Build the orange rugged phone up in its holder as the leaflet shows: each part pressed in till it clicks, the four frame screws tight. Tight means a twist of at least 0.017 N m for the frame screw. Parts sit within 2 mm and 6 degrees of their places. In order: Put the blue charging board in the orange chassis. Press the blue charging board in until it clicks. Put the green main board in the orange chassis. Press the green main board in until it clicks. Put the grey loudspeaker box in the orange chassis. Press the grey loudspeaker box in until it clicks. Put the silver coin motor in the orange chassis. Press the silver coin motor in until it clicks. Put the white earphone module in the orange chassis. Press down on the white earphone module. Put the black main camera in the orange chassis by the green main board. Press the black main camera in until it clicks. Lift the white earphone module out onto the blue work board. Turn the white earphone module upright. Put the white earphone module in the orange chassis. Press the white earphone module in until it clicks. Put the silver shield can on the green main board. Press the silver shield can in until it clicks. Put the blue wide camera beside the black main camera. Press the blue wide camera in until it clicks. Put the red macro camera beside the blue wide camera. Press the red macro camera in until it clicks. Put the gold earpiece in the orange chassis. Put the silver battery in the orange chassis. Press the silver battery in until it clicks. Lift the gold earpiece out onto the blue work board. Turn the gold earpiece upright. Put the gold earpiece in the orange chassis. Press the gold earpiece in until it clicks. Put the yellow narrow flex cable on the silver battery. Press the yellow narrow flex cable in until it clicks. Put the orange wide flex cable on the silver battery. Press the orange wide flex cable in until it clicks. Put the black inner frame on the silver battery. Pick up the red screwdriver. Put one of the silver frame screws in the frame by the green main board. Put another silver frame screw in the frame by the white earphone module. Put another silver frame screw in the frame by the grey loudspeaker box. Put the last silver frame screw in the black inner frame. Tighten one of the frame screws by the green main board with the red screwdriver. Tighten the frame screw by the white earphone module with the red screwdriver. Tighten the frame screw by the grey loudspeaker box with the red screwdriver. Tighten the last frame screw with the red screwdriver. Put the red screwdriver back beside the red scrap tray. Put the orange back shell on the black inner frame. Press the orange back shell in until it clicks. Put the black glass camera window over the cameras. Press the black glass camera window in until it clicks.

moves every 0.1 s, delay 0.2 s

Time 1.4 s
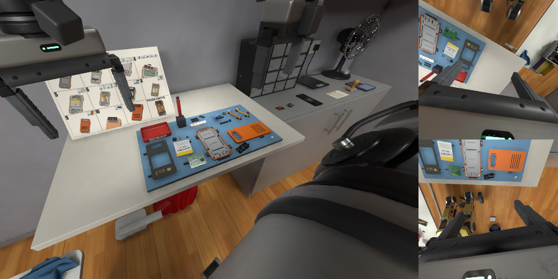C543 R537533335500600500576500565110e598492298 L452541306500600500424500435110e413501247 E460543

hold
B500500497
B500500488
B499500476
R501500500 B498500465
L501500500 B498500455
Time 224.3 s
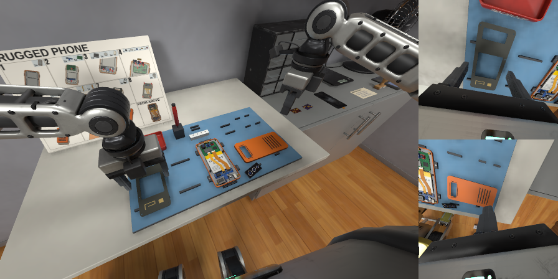C547 R557570341500600500563500577000e610537297 L462592298500600500592500540085e397520272 E485547

L500512501
L500511500
L500508500
L500505500
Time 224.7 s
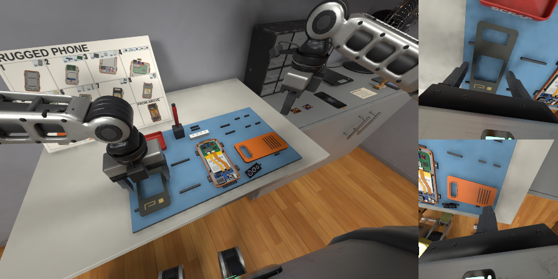C547 R557570341500600500563500577000e610537297 L462597298500600500592500540085e397521273 E485547

hold
hold
L500500500500500500496
hold
hold
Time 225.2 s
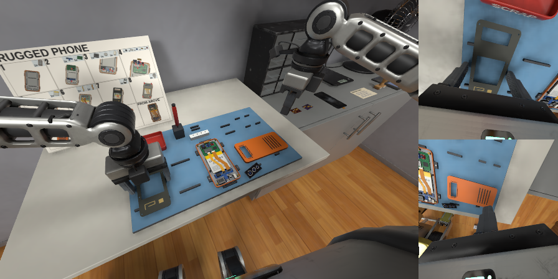C547 R557570341500600500563500577000e610537297 L462598298500600500592500540085e397523273 E485547

hold
L500500500500500500489
hold
L500500500500500500492
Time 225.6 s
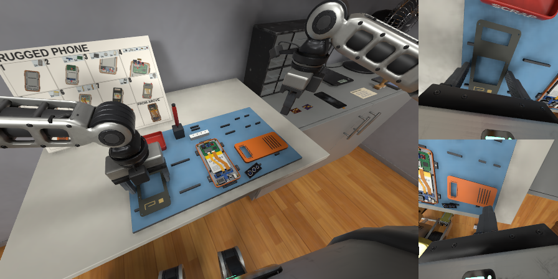C547 R557570341500600500563500577000e610537297 L462598298500600500592500540081e397523273 E485547

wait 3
L500492500
L502484501
L512483505
L525486510
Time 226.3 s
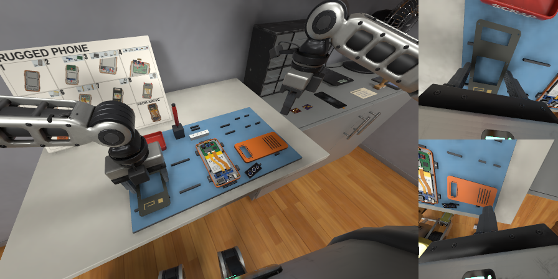C547 R557570341500600500563500577000e610537297 L462597298500600500592500540074e397522273 E485547

L539489517
L548492521e543496528
L552496522e550498527
L553499522e551502523
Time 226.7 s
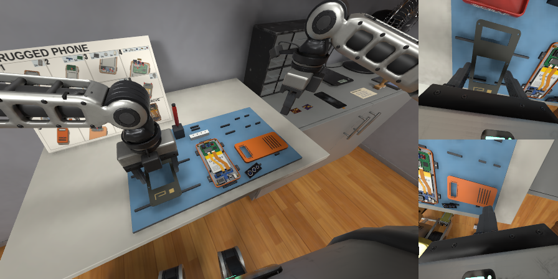C547 R557570341500600500563500577000e610537297 L472591303499600500592501540074e406520280 E485547

L552502522e549505518
L548505521
L539508516
L527509512
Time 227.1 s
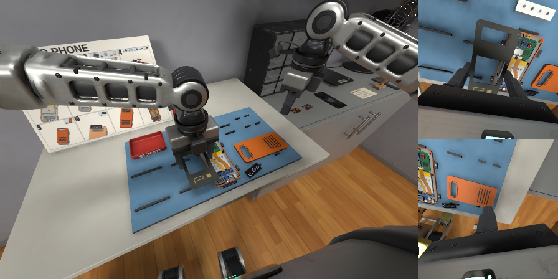C547 R557570341500600500563500577000e610537297 L495590312499600499592501540074e428520290 E485547

L513506507
L504502502
hold
hold
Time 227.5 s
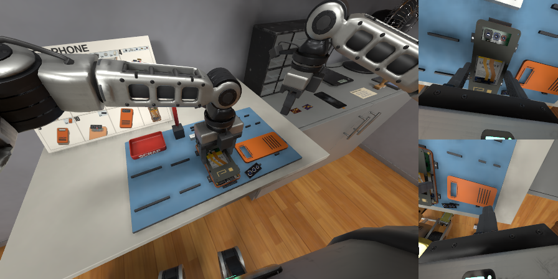C547 R557570341500600500563500577000e610537297 L508593318499600500592501540074e441524293 E485547

L499506500
L499511500
L500509500
L500505501
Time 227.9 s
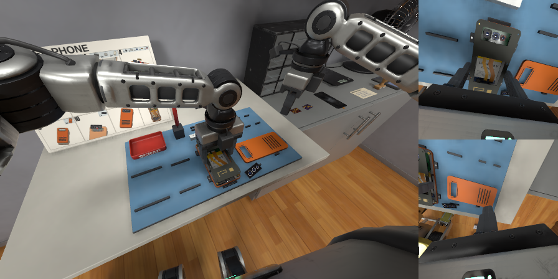C547 R557570341500600500563500577000e610537297 L508594318500600500592500540074e441525293 E485547

L500504500
L500504500
L500503500
L500502500
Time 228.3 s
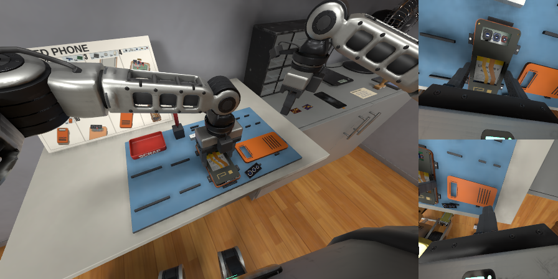C547 R557570341500600500563500577000e610537297 L508597318500600500592500540074e442526293 E485547

hold
hold
L500500500500500500510
L500499500500500500509
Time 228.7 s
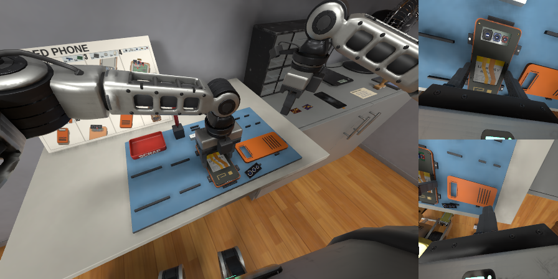C547 R557570341500600500563500577000e610537297 L508598318500600500592500540074e442527293 E485547

hold
L500498500
L500490500
L499481501
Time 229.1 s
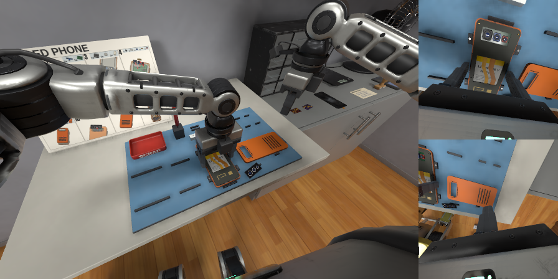C547 R557570341500600500563500577000e610537297 L508598318500600500592500540083e442527293 E485547

L494474505e494485498
L486468511500500500460e490481497
L477463520500500500460e484480495
L469459527500500500467
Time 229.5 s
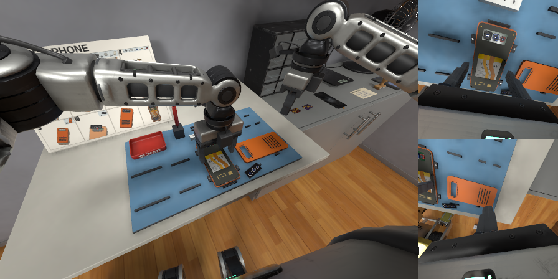C547 R557570341500600500563500577000e610537297 L507590319500600500592500540083e440523293 E485547

L464460532
L462464534
L460470535
L460477535500499500500
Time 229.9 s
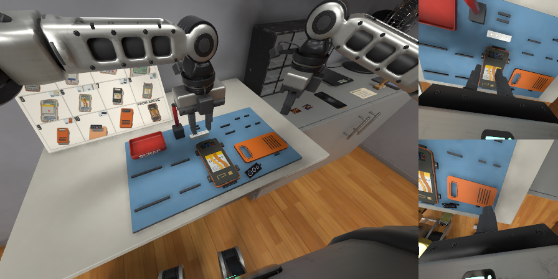C547 R557570341500600500563500577000e610537297 L494573330500600500592500540032e433515291 E485547

L467491528e498497499
L477506520
L488526511
R500500500 L496542504
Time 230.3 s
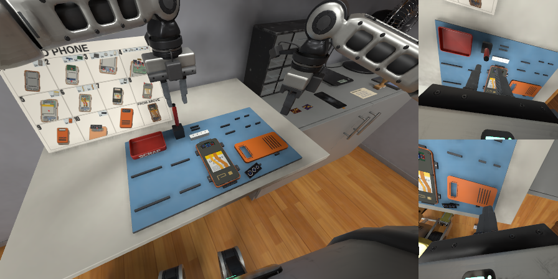C547 R557570341500600500563500577000e610537297 L478563344500600500591500541032e430513289 E485547

L500541500
L501529499
L501514499
L500504500
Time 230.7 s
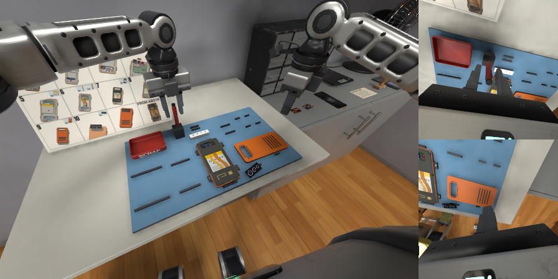C547 R557570341500600500563500577000e610537297 L474578347500600500591500541032e429520290 E485547

hold
hold
L500507500
L500514501e501505501
L500514501e502503501
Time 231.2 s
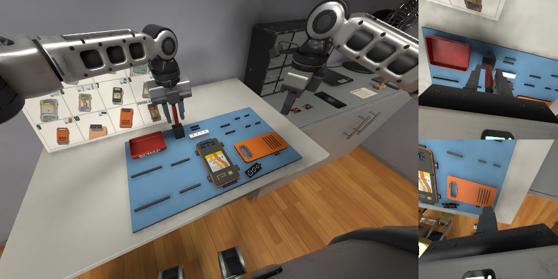C547 R557570341500600500563500577000e610537297 L474581346500600500591500541032e429522291 E485547

L500510500
L500505500
L499503500
hold
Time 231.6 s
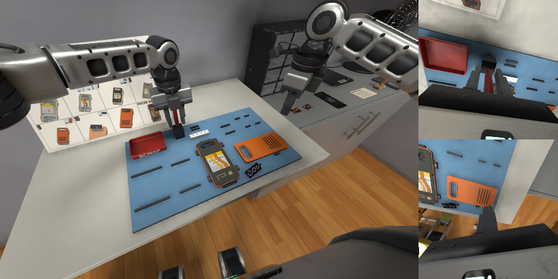C547 R557570341500600500563500577000e610537297 L474587347500600500591500541032e429524291 E485547

hold
L500500500500500500487
hold
hold
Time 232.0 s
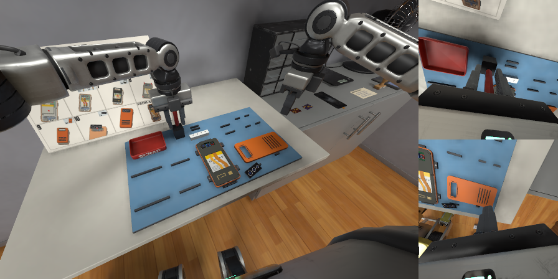C547 R557570341500600500563500577000e610537297 L474587347500600500591500541032e429525291 E485547

hold
L500500500500500500481
hold
hold
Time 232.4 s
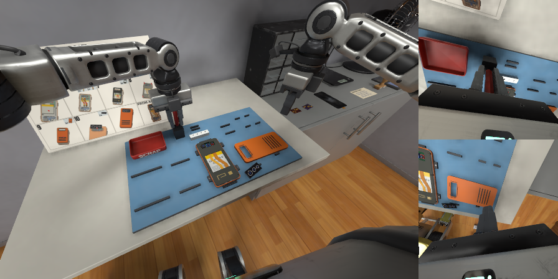C547 R557570341500600500563500577000e610537297 L474587347500600500591500541019e429525291 E485547

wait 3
R486499501500494500500 L500493500
R470499503500487500510e483499518 L500485500
R456505505500479500500e474495525 L500478500
R448512506500472500500e468500527 L500474500
